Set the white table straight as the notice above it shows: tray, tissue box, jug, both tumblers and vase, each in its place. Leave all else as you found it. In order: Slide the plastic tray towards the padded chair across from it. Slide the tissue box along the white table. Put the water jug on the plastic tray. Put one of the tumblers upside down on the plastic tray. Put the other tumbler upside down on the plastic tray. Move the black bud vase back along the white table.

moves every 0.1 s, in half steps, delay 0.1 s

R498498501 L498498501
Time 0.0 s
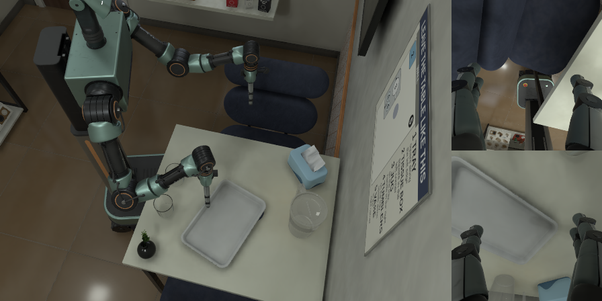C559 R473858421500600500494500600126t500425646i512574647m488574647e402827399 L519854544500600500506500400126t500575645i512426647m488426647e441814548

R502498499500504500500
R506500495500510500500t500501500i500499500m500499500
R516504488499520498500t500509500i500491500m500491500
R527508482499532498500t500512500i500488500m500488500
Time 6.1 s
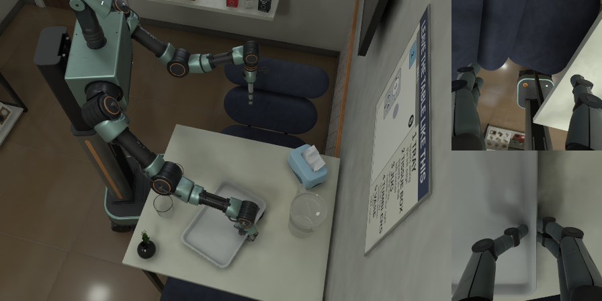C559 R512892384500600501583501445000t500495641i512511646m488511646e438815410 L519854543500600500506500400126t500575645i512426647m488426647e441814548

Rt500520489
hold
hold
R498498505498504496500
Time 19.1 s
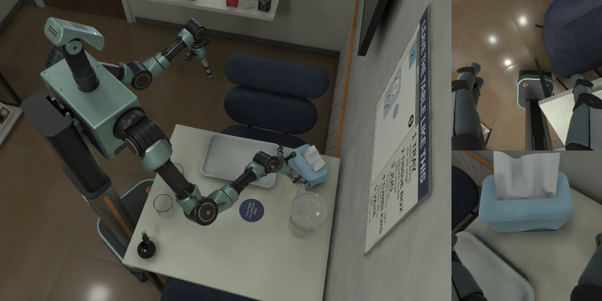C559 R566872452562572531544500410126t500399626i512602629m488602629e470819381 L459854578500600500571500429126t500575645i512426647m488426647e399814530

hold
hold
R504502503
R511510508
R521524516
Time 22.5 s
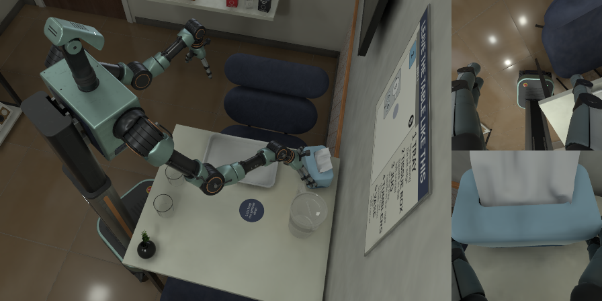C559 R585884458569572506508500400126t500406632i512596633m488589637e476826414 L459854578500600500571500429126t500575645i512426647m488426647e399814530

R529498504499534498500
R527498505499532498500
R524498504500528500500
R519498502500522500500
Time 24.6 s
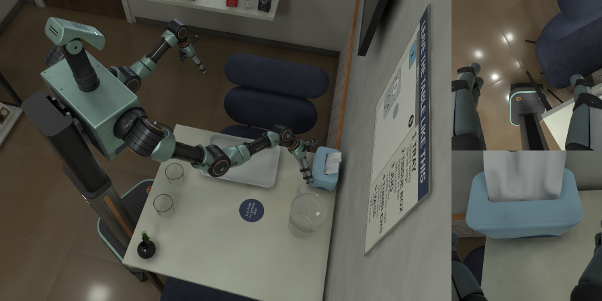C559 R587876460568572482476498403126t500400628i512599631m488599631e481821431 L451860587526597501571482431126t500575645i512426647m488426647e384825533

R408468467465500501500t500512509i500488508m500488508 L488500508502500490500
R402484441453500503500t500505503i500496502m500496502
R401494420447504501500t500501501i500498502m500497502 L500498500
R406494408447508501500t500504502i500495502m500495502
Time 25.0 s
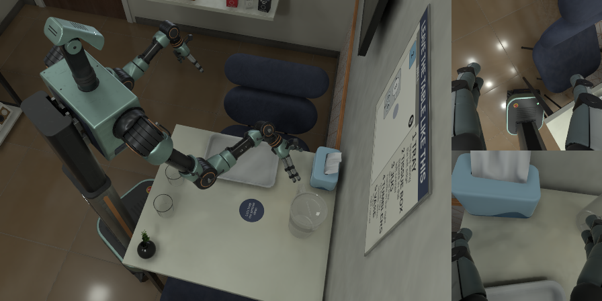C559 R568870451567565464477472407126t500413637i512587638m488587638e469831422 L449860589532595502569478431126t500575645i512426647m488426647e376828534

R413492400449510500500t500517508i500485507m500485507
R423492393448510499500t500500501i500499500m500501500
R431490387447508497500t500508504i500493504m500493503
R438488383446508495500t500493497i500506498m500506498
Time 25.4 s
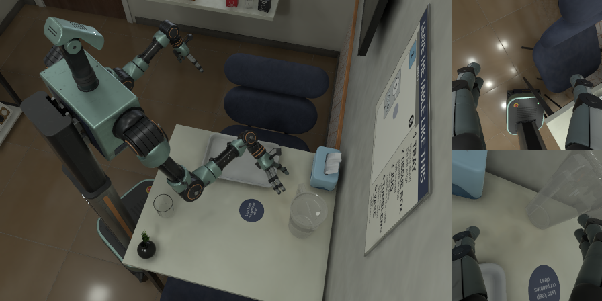C559 R551869430564547440472442424126t500419641i512580642m488581642e456837412 L448860589532595502569478431126t500575645i512426647m488426647e376828534

R446480381441506493500
R457472385438500492500m500505498
R466464385432494493500
R478460391429490492500
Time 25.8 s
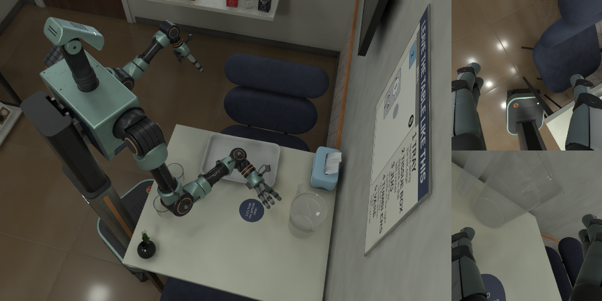C559 R540863405565515426468417455126t500415640i512584641m488584641e447837398 L449860589532595502569478431126t500575645i512426647m488426647e376828534

R490456407427484491500
R499454425426478494500
R507458445429476497500
R514462460430474499500
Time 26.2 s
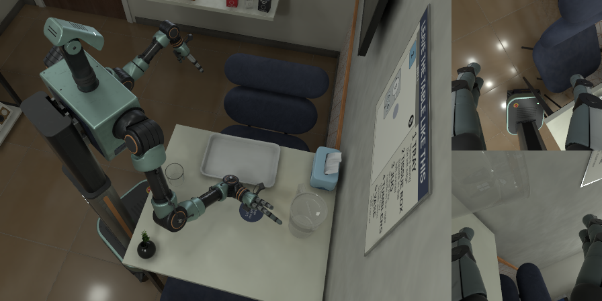C559 R539853387574475438467406498126t500414639i512584641m488585640e442831380 L449860589532595502569478431126t500575645i512426647m488426647e376828534

R518466473429470501500
R519474484431468505500
R518484491430470507500
R519492497432470507500
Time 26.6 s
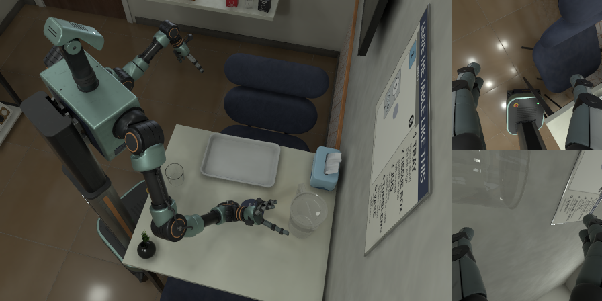C559 R544847383586453479464416542126t500414639i512584641m488585640e444820365 L449860589532595502569478431126t500575645i512426647m488426647e376828534

R518502500431470509500
R515510504432470511500
R512520503430470512500
R511526499430472512500
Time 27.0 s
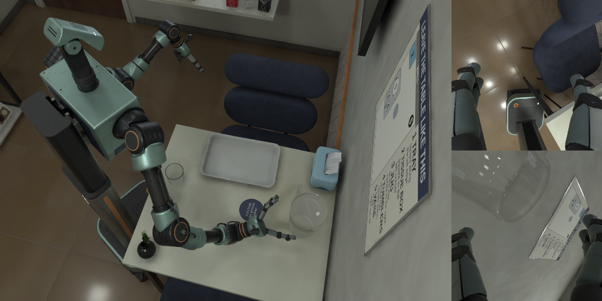C559 R548849385589460522457443570126t500414639i512584641m488585640e449810358 L449860589532595502569478431126t500575645i512426647m488426647e376828534

R510534493430474512500
R509538487430474512500
R506542479430476512500
R504542476434478510500
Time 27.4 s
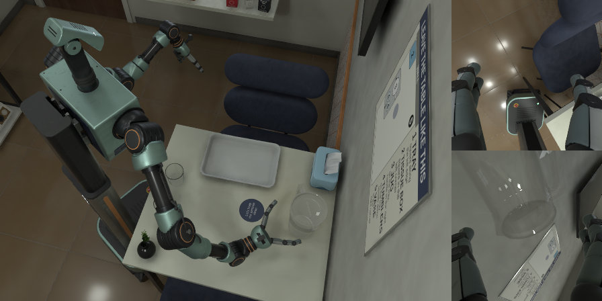C559 R550857383585483550447473581126t500414639i512584641m488585640e453804354 L449860589532595502569478431126t500575645i512426647m488426647e376828534

R504536476444482509500
R503524479461488506500
R498510487478494504500
R498502496
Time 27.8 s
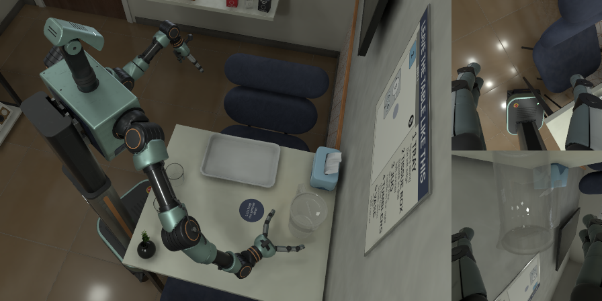C559 R551865379579508561439500579126t500414639i512584641m488585640e458797352 L449860589532595502569478431126t500575645i512426647m488426647e376828534

hold
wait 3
L497498499
L496498500
hold
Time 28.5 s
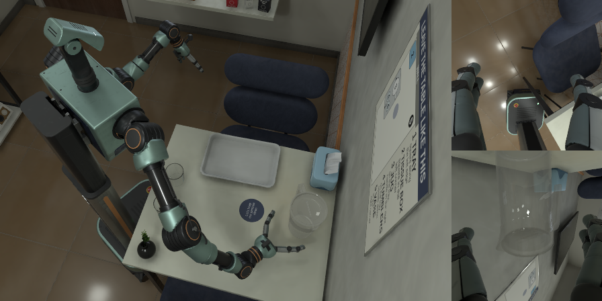C559 R551865379579509561439500579126t500414639i512584641m488585640e458796352 L449860589532595502569478431126t500575645i512426647m488426647e376828534

L496498500
hold
hold
R504496505
R517498512
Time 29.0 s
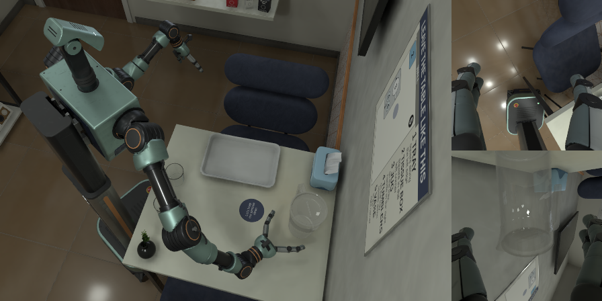C559 R552865379579509561439500579126t500414639i512584641m488585640e458796352 L448860589532595502569478431126t500575645i512426647m488426647e376828534

R531500523501498497500
R544502530
R548502534
R549502536t500505503i500495503m500495503
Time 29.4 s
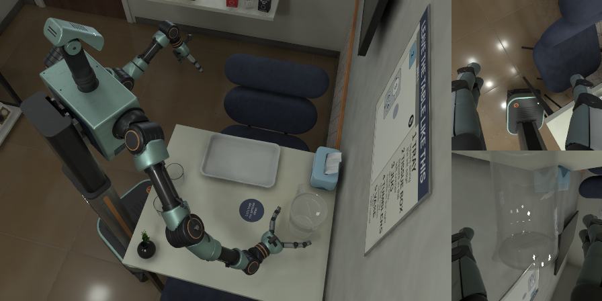C559 R559866384578508562438500578126t500414639i512584641m488585640e460801356 L448860589532595502569478431126t500575645i512426647m488426647e376828534

R544502536t500506503
R538500533t500505503i500495503m500495503
R528500526t500503502i500495503m500495503
R519500515
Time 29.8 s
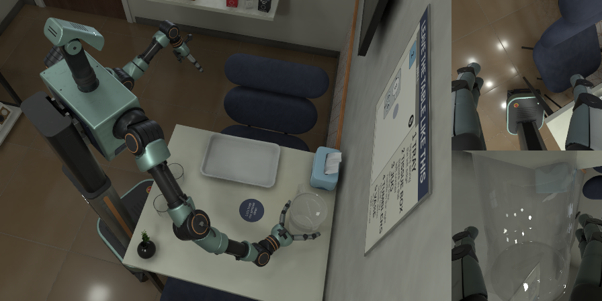C559 R568867391578508562438500578126t500420642i512579643m488580643e464807363 L448860589532595502569478431126t500575645i512426647m488426647e376828534

R508498507t500500501i500501500m500501500
R502496504t500507503i500494503m500494503
Rt500502501i500499500m500499500
Ri500499500m500499500
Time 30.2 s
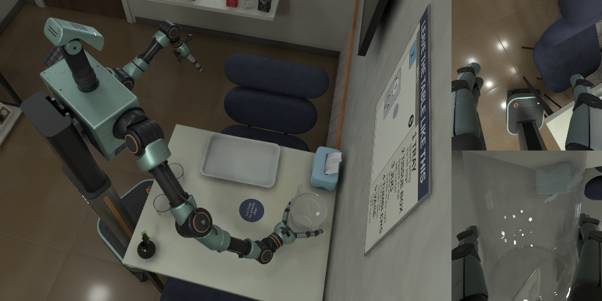C559 R570867393578508562438500578126t500423645i512576646m488576646e466809365 L448860589532595502569478431126t500575645i512426647m488426647e376828534

Rt500502501i500496501m500501500
Rt500512501i500490501m500501500
Ri500488501m500501500
Ri500495500
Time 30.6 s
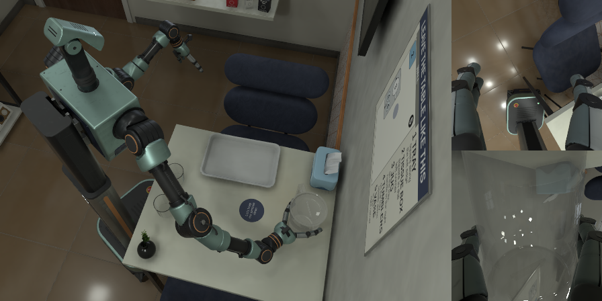C559 R570867393578508562438500578125t500431646i512569647m488577645e466809365 L448860589532595502569478431126t500575645i512426647m488426647e376828534

Rt500503502i500496502m500494503
Rt500518505i500483504m500482506
Rt500534504i500470504m500470507
Rt500540502i500467503m500470506
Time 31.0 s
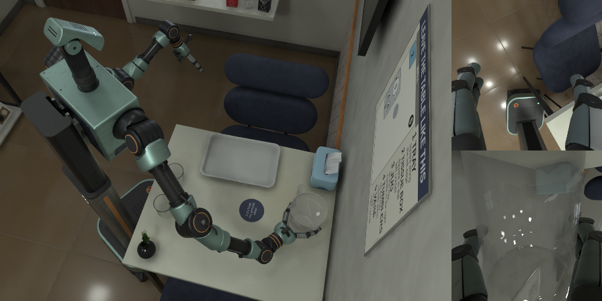C559 R570867393578508562438500578119t500434647i512567647m488572647e466809365 L448860589532595502569478431126t500575645i512426647m488426647e376828534

Rt500540501i500466502
Ri500466502
hold
Rt500537500
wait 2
R498490501
R498480501
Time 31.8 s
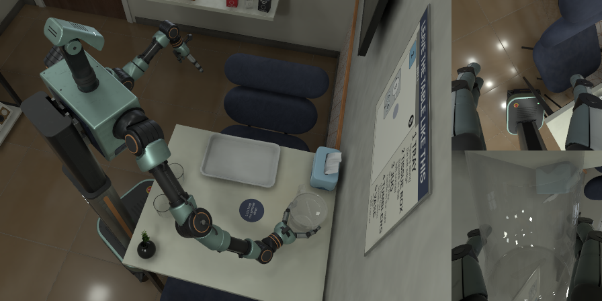C559 R571867393578508562438500578112t500438647i512565647m488568648e466809365 L448860589532595502569478431126t500575645i512426647m488426647e376828534

R498466501i500465502
R496460500
R496462500
R496468500
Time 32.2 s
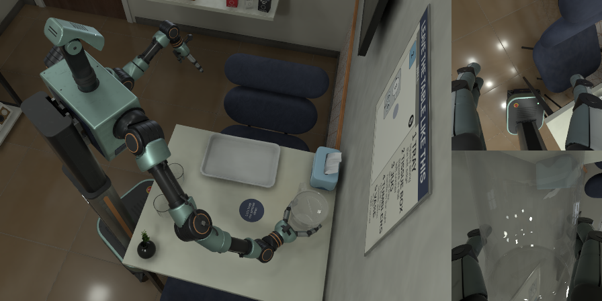C559 R571862393578508562438500578111t500438647i512565647m488568648e466803361 L448860589532595502569478431126t500575645i512426647m488426647e376828534

R498480501
hold
hold
R496496500
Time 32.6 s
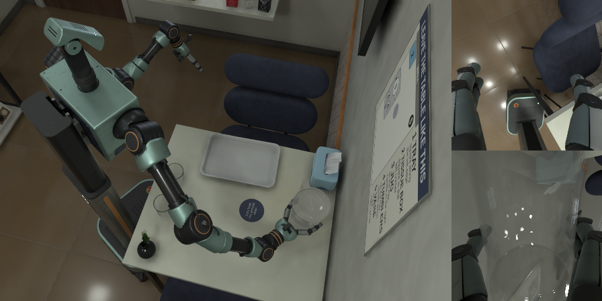C559 R571858393578508562438500578111t500438647i512565647m488568648e467799358 L448860589532595502569478431126t500575645i512426647m488426647e376828534

hold
Ri500465502m500477504 B503507495
B507519487
L497500504499500498500 B512533477
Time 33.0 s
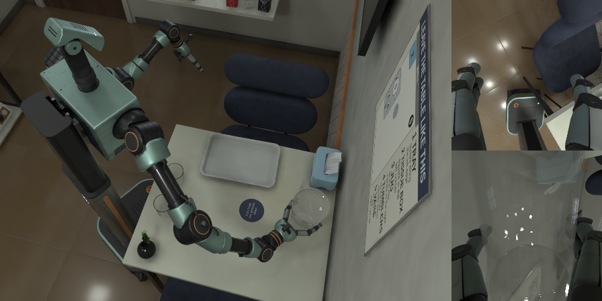C559 R570859392579508561439500579111t500438647i512565647m488568648e466799358 L449860589532595502569478431126t500575645i512426647m488426647e376828535

L493502508 B517544469
B521552463
R495492504500500500500 L495500504 B523557460
B523558459
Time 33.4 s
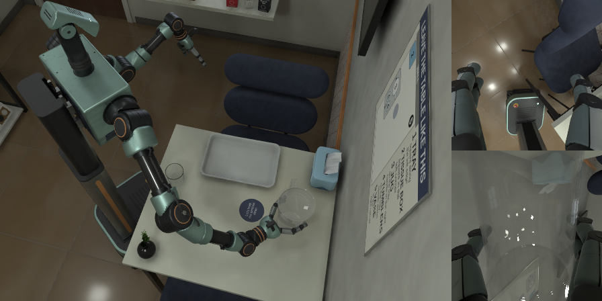C559 R555858394584508554446501584111t500438647i512565647m488568648e451798368 L454860602533594499562477425126t500575645i512426647m488426647e375828552

B523557459
B520551463
R497496499i500464502m500478504 B517542470
B512531478
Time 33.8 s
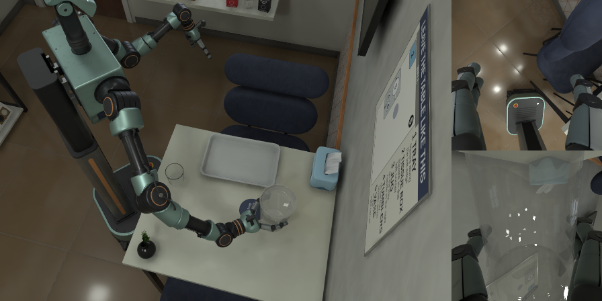C559 R539858397590508544456500590111t500438647i512565647m488568648e432799383 L461860614532595495553477418126t500575645i512426647m488426647e378828574

B507518487
hold
hold
hold
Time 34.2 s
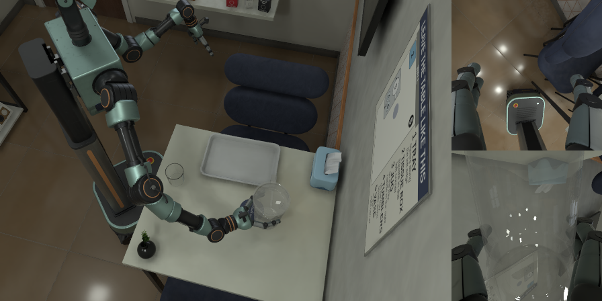C559 R534858398591508541459500591111t500438647i512565647m488568648e425799389 L464860618532594494550477417126t500575645i512426647m488426647e380829583

hold
hold
Ri500463502m500479504
hold
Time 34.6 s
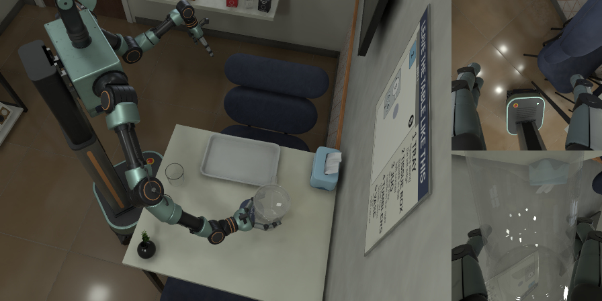C559 R534858397591508541459500591111t500438647i512565647m488568648e425799389 L464860618532595494550477417126t500575645i512426647m488426647e380828582

hold
hold
hold
R496494506500502500500
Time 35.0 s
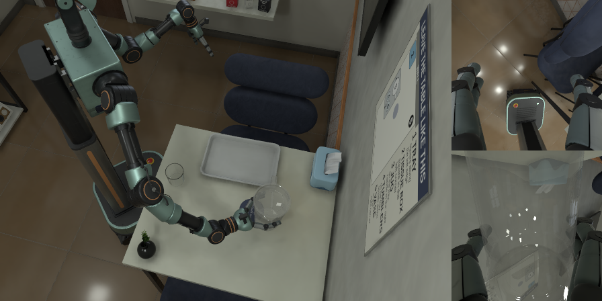C559 R534858397591508541459500591111t500438647i512565647m488568648e425799389 L464860617532595494550478417126t500575645i512426647m488426647e380828582

R496494511500506500500
R494492519499512498500
R492492529499518498500
R490492538502522499500i500462502m500480504
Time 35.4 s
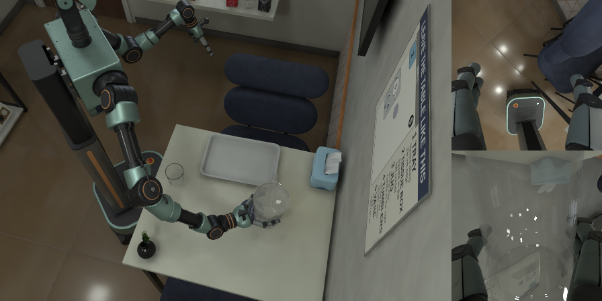C559 R534858400593508535465501593111t500438647i512565647m488568648e424797388 L464860617532595494550478417126t500575645i512426647m488426647e380828582

R490492547502526499500
R490492552500530500500
R489490554500532500500
R488490557500532500500
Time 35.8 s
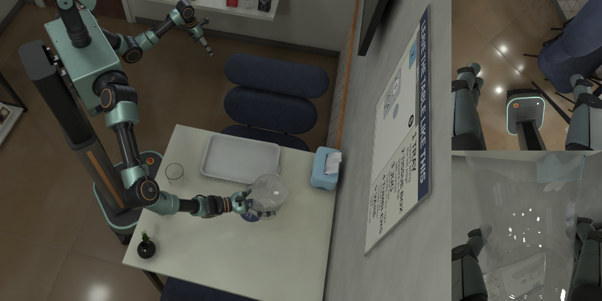C559 R533857409598508516484500599111t500438647i512565647m488568648e422794386 L464860617532595494550478417126t500575645i512426647m488426647e380828582

R488488562500534500500
R487490569498536501500
R486488576498540501500
R487488587500544500500
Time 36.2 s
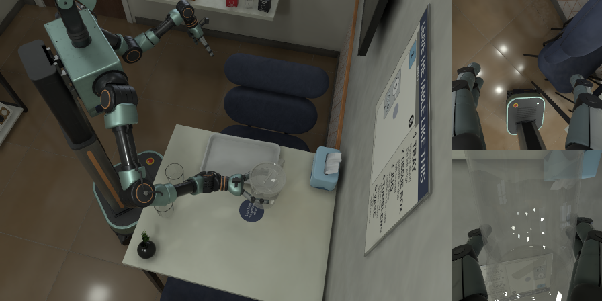C559 R530855424599508486514500599111t500438647i512565647m488568648e414811394 L464860617532595494550478417126t500575645i512426647m488426647e380828582

R488488593499544498500m500481504
R489488601500546500500
R489490601500546500500
R490494603500548500500
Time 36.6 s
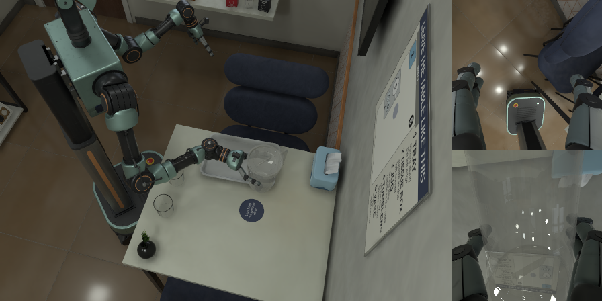C559 R528853443589508454546500589111t500438647i512565647m488568648e410836428 L464860617532595494550478417126t500575645i512426647m488426647e380828582

R490498607500550500500
R496504605500550500500
R500512596500546500500
R503518579500540500500
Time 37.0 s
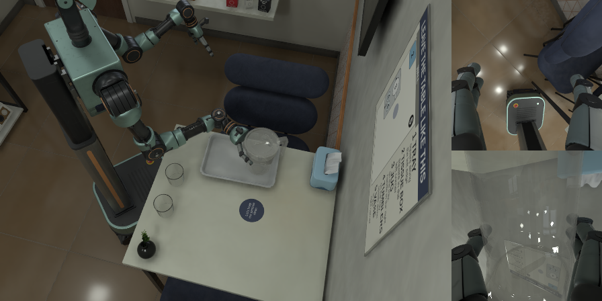C559 R527854462570508429572500570111t500438647i512565647m488568648e416841459 L464860618532595494550478417126t500575645i512426647m488426647e380829582

R506524557500532500500
R508528539502526499500i500461502m500482504
R506532522502518499500
R503534512501512502500
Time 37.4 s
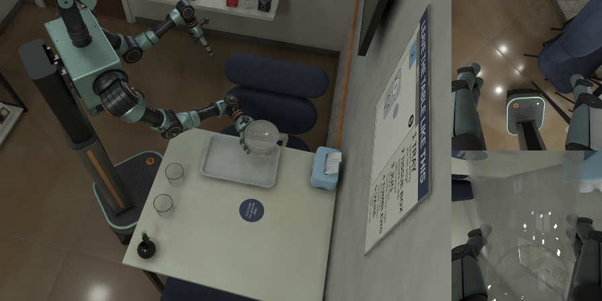C559 R528860473552508415585500552111t500438647i512565647m488568648e432833480 L464860618532595494550478417126t500575645i512426647m488426647e380829582

R502528504501506502500
R500518500
R496510497
R496504497
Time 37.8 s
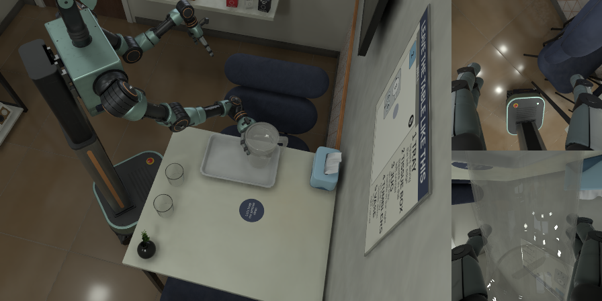C559 R529866474548508413587500549111t500438647i512565647m488568648e440827485 L464860618532595494550477417126t500575645i512426647m488426647e380829582

hold
hold
Ri500460502m500483504
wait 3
R498496496
hold
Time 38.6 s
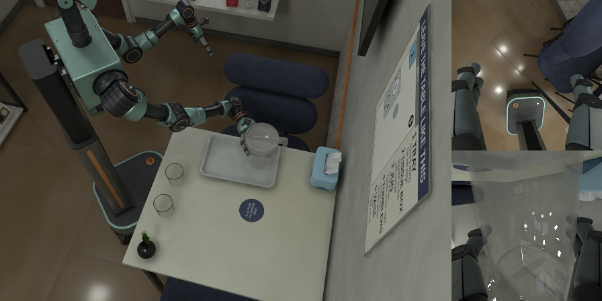C559 R529866474549508413587500549111t500438647i512565647m488568648e440827485 L464860618532595494550477417126t500575645i512426647m488426647e380829582

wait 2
Rt500522502i500476503m500490503
R496496500t500504501i500496501m500498501
Rt500499500i500501500m500501500
Rt500498500i500502500m500502500
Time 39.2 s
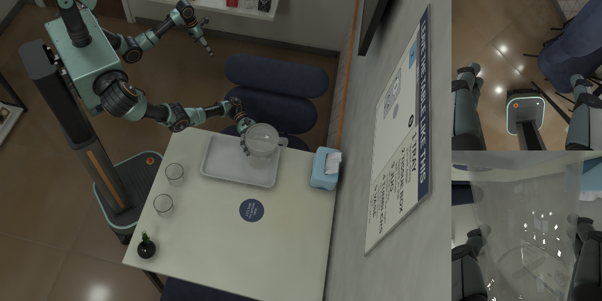C559 R529866474549508413587500549115t500436647i512566647m488570648e440827485 L464860618532595494550477417126t500575645i512426647m488426647e380829582

Rt500498501i500503501m500503500
R496498502t500494500i500505500m500505497
R495496507t500488497i500509498m500510494
R488496517t500487495m500511493
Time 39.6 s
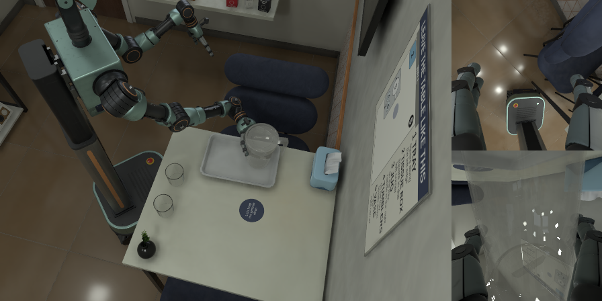C559 R528866475549508413587500549126t500428646i512573647m488576645e440827485 L464860618532595494550477417126t500575645i512426647m488426647e380829582

R478494533t500492497m500506497
R468494549t500498499i500502499m500500501
R462492563m500495503
R459490567
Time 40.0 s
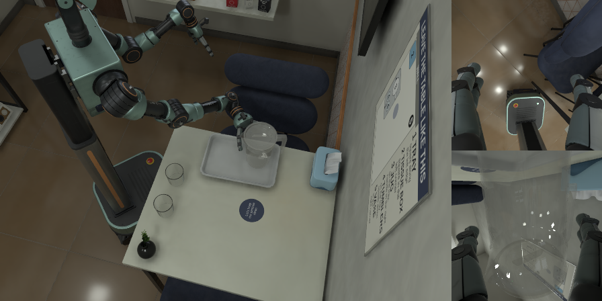C559 R524866483549508413587500549126t500420643i512578645m488582642e439826489 L464860618532595494550478417126t500575645i512426647m488426647e380829582

R466492554
R476494536
R486496516
R495496503500502500500
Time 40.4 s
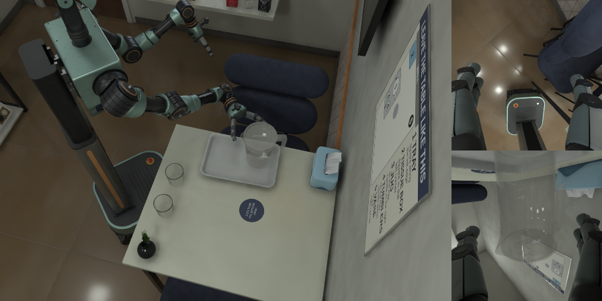C559 R518865494549508413587500549126t500421643i512578645m488578644e437822497 L464860618532594494550477417126t500575645i512426647m488426647e380829582

hold
hold
B499500501
B496495510
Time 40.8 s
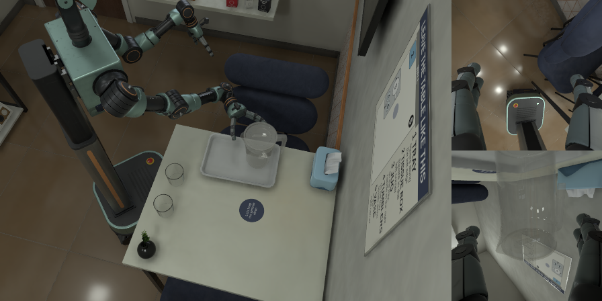C559 R518865494548508413588501548126t500421643i512578645m488578644e438821497 L464860618532594494550477417126t500575645i512426647m488426647e380829582

B489488527
B482479546
B477473558
B475471563
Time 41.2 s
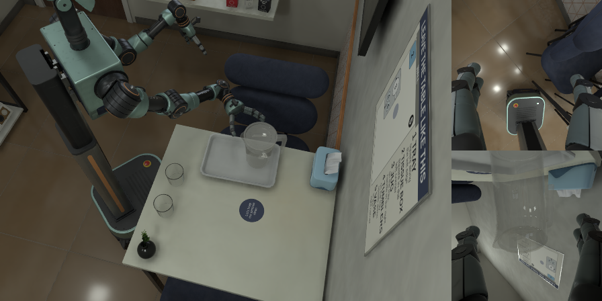C559 R516865501556508417583501556126t500421643i512578645m488578644e437822497 L451860620532595497558477422126t500575645i512426647m488426647e373829578

B476473560
B481478549
B488485532
B495493515
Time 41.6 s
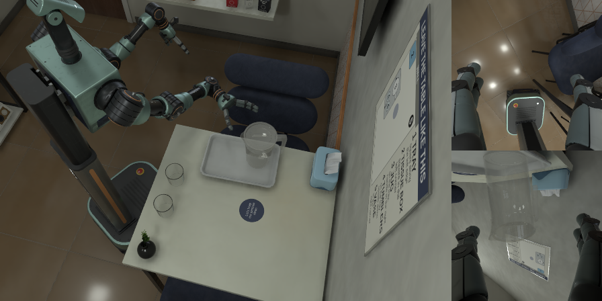C559 R511864511568508427573500568126t500421643i512578645m488578644e434821496 L429859618533594502569477432126t500575645i512426647m488426647e357829565

hold
hold
hold
hold
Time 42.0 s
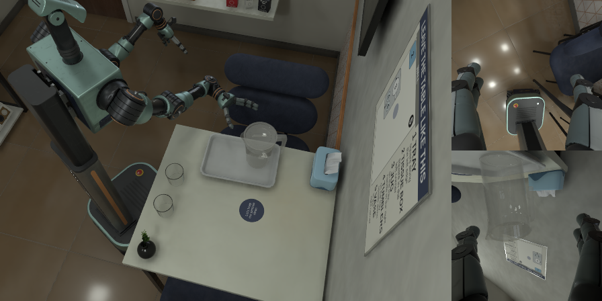C559 R512865513569508428572501569126t500421643i512578645m488578644e434821496 L427860619533595502570477433126t500575645i512426647m488426647e355828563

hold
hold
hold
hold
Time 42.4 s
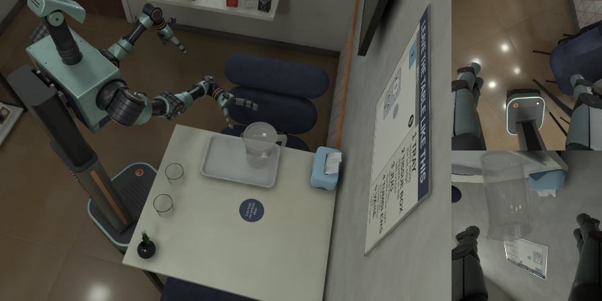C559 R511865513569508428572501569126t500421643i512578645m488578644e434822495 L427860619533594503570477433126t500575645i512426647m488426647e355829562

hold
R497496495
R498496483503498492500
R498494470505496482500t500496497i500504497m500504498
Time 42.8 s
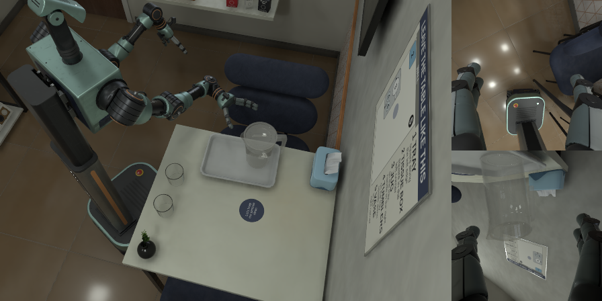C559 R512864513569508428572500569126t500421643i512578645m488578644e434822495 L427860619533594502570477433126t500575645i512426647m488426647e355829562

R499488443508492467500t500494495i500506495m500506496
R498478419510488453500t500494496i500506496
R493464394509484445500
R491452382509478440500m500502499
